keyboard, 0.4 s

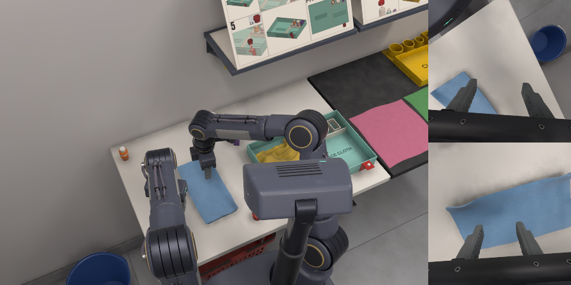R -56 1190 822, 0 100 0, 25 0 -97, 50. L -158 1127 645, 0 100 0, -98 0 18, 70. Base. Camera 1274, -2 79 62, 100 2 0

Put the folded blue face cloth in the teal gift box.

R> a3 f6 s19 q10 L> a28 r5 w1 e4
